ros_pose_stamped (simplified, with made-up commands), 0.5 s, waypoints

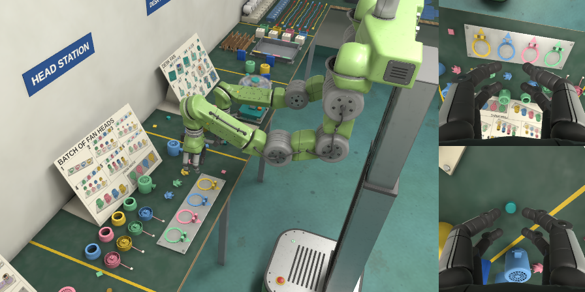R 567 -115 40, 0 0 -100, -70 71 0, 31, tips 19 -24 147, 18 23 147, -18 23 147, -18 -23 147. L 519 279 220, 0 0 -100, -12 99 0, 30, tips 18 23 146, 18 -23 147, -18 -23 147, -18 23 146. Base. Camera 58 1236 1197, 28 -72 -64, -92 -38 3
right_pose: {position: {x: 0.5667, y: -0.1154, z: 0.0399}, orientation: {x: -0.380, y: 0.925, z: 0.001, w: 0.001}}
right_gripper: {position: 0.0310}
right_thumb: {thumb_x: 0.0186, thumb_y: -0.0237, thumb_z: 0.1468}
right_index: {index_x: 0.0184, index_y: 0.0233, index_z: 0.1465}
right_middle: {middle_x: -0.0184, middle_y: 0.0235, middle_z: 0.1467}
right_ring: {ring_x: -0.0184, ring_y: -0.0233, ring_z: 0.1466}
left_pose: {position: {x: 0.5191, y: 0.2794, z: 0.2203}, orientation: {x: -0.061, y: 0.998, z: 0.000, w: 0.001}}
left_gripper: {position: 0.0305}
left_thumb: {thumb_x: 0.0184, thumb_y: 0.0233, thumb_z: 0.1464}
left_index: {index_x: 0.0184, index_y: -0.0232, index_z: 0.1467}
left_middle: {middle_x: -0.0184, middle_y: -0.0234, middle_z: 0.1467}
left_ring: {ring_x: -0.0184, ring_y: 0.0231, ring_z: 0.1461}
base: {forward: 0.0000, left: 0.0000, turn_left: 0.000}

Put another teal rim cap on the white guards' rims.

right_pose: {position: {x: 0.5687, y: -0.1162, z: 0.0173}, orientation: {x: -0.384, y: 0.923, z: -0.003, w: 0.000}}
right_gripper: {position: 0.0315}
right_thumb: {thumb_x: 0.0186, thumb_y: -0.0240, thumb_z: 0.1469}
right_index: {index_x: 0.0184, index_y: 0.0236, index_z: 0.1466}
right_middle: {middle_x: -0.0184, middle_y: 0.0238, middle_z: 0.1468}
right_ring: {ring_x: -0.0184, ring_y: -0.0237, ring_z: 0.1467}
left_pose: {position: {x: 0.5193, y: 0.2793, z: 0.2202}, orientation: {x: -0.061, y: 0.998, z: 0.000, w: 0.001}}
left_thumb: {thumb_x: 0.0184, thumb_y: 0.0231, thumb_z: 0.1460}
left_index: {index_x: 0.0184, index_y: -0.0235, index_z: 0.1460}
left_middle: {middle_x: -0.0184, middle_y: -0.0231, middle_z: 0.1463}
left_ring: {ring_x: -0.0184, ring_y: 0.0234, ring_z: 0.1462}
